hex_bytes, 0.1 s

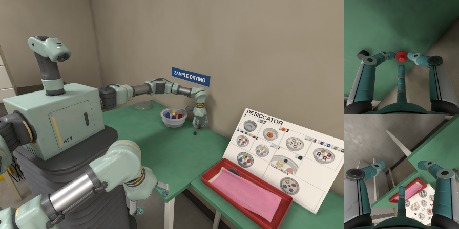R -60 480 379, 18 92 35, 44 -39 81, 80, tips 0 -48 147, 41 24 147, -42 24 147. L 210 590 1051, 6 100 6, -19 -5 98, 32, tips 0 24 146, 21 -12 146, -21 -12 146. Base. Camera 616, 1 44 90, 100 -3 0

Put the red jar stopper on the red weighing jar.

8008008008008008006F0800800800800800800800800800800800800800800800C60800800800800800800800800800800800800
